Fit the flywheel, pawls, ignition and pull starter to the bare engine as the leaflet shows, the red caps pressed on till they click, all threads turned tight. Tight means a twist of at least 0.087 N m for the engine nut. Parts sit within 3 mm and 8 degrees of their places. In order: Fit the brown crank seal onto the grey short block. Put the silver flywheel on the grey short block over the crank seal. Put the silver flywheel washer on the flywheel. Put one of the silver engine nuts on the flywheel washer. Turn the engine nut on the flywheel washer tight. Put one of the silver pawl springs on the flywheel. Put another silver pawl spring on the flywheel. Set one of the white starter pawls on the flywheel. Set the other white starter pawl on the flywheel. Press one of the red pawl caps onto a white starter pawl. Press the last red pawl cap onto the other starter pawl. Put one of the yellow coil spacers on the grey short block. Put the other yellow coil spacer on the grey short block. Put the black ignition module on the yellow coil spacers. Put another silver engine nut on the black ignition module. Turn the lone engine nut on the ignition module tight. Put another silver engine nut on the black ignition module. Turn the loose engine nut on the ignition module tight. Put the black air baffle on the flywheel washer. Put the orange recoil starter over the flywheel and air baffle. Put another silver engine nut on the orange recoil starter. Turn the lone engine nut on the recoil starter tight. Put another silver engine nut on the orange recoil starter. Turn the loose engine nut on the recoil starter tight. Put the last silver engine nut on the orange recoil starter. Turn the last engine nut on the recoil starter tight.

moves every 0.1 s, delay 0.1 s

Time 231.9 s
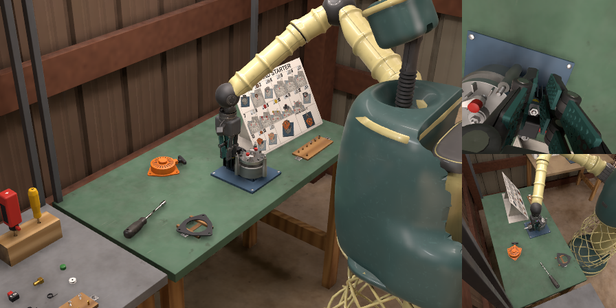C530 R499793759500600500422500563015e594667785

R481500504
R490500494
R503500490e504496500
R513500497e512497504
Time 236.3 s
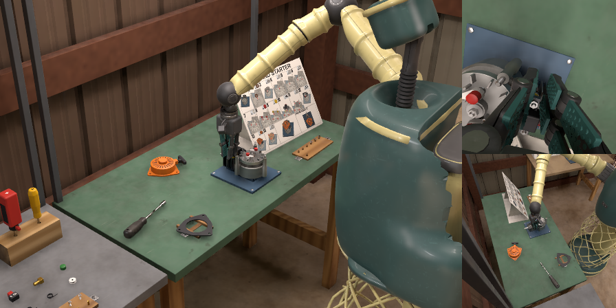C530 R500793761501600500420500560015e595668785

R502500498500486500500
R501500498500491500500
hold
hold
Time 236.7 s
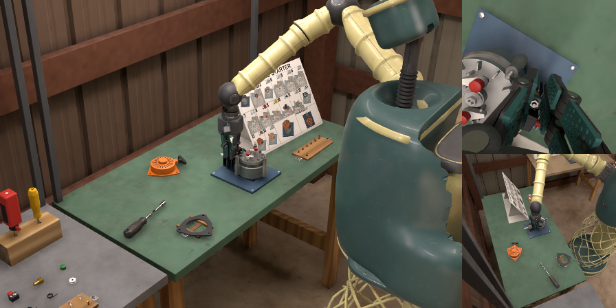C530 R501794760501600500410500543015e597668786

R500500500500500500486
hold
hold
hold
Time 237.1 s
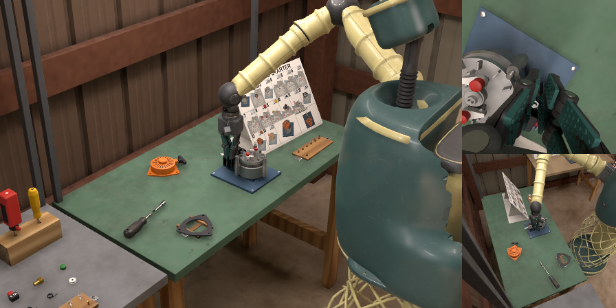C530 R501794760501600500410500543010e597668786

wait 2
R499499500500502500500e502502502
R499499500500507500500
R498499501500513500500
R497499501501516500500
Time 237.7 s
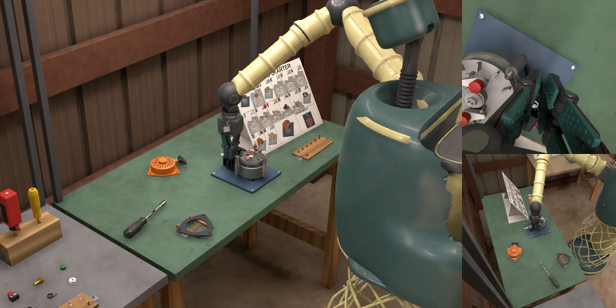C530 R500794760501600500412500547010e597669787

R497499501501516500500
R498499502500516500500e499497498
R498499502500516501500
R498499502501516500500
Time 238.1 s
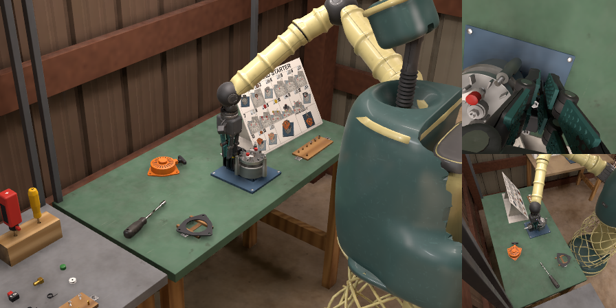C530 R499794761501600500426501567010e595667785

R498499502501516500500
R498499501501510500500
hold
hold
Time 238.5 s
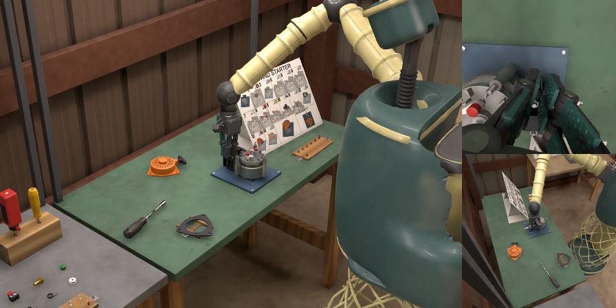C530 R499794762500600500441500581010e594665783

R500499500500500500510
R500500500500500500505
R500500500
hold
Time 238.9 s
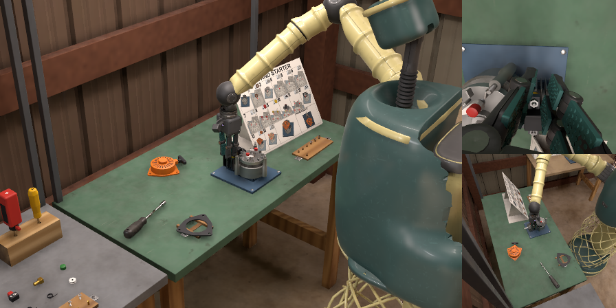C530 R499794762500600500441500581016e594665783

hold
hold
R500497499e502502502
R500488499
R500476500
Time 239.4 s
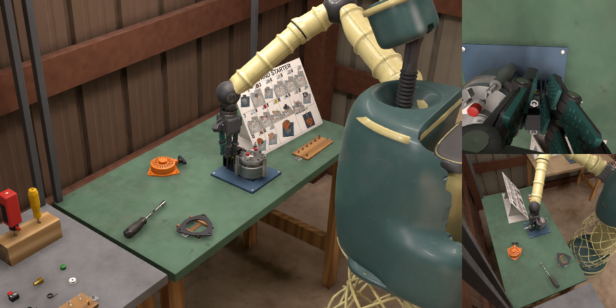C530 R499793762500600500441500581015e594665784

R499459499e514481496
R498447495500499500523e517477495
R495440490500498500500e515475492
R493440484500498499500e510474488
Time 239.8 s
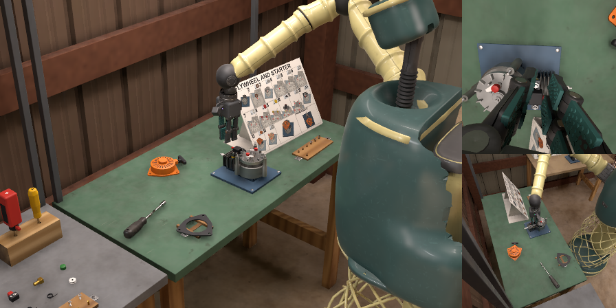C530 R498773761500600500440500580027e600658782

R488445474500497499500e501475485
R484453464500497499500e491478482
R479467454500497499500e480482478
R476481448500497500500e471486476
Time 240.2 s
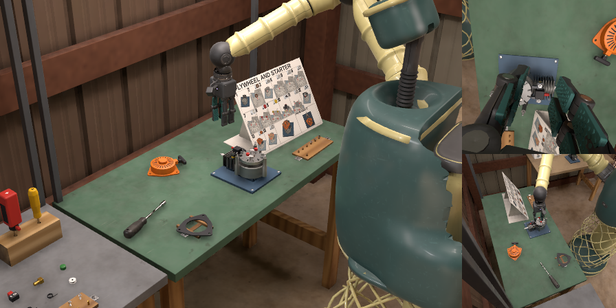C530 R492750745500600501436500577038e598645773

R475496444500497500500e465492476
R475508443500497500500e460498475
R476519444499497500500e458504475
R477525447499497500500e458508476
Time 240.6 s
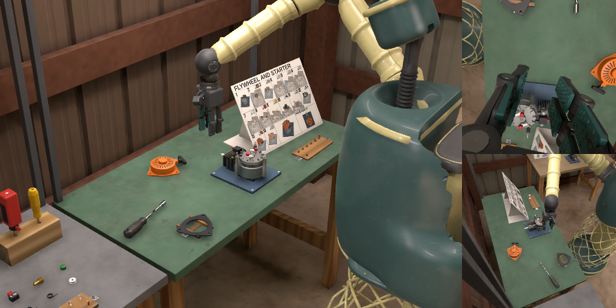C530 R482751723501600501433500575038e586643765

R478531450500497500500e457512476
R479537453500497501500e457516476
R481541456499497501500e459519476
R483545458499497501500e460523476
